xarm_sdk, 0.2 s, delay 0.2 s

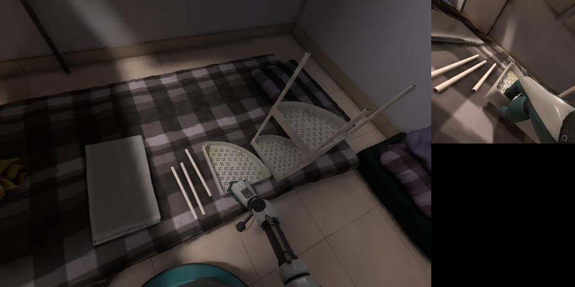R 496 -275 179, 29 9 -95, 91 28 30, 0, tips 16 38 124, 21 51 126, 5 50 123, -12 47 122, -27 48 109. Base. Head -17 32. Camera 314 -29 1018, 44 -25 -86, -26 -96 15
arm.set_servo_cartesian([495.8, -275.4, 178.7, 162.3, -0.2, 107.2])
arm.set_gripper_position(0)
arm.move_thumb(16.2, 38.5, 123.6)
arm.move_index(21.3, 50.7, 125.7)
arm.move_middle(4.8, 49.6, 123.4)
arm.move_ring(-12.0, 46.9, 122.1)
arm.move_little(-26.8, 48.3, 108.9)
base.move(0.0, 0.0, 0.0)
head.move(-17.2, 31.8)

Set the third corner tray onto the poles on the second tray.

arm.set_servo_cartesian([496.6, -275.8, 198.5, 162.0, 0.0, 107.2])
arm.move_thumb(19.4, 69.4, 107.2)
arm.move_index(19.1, 28.2, 114.7)
arm.move_middle(4.9, 44.0, 120.3)
arm.move_ring(-11.7, 42.0, 118.9)
arm.move_little(-26.6, 47.8, 108.6)
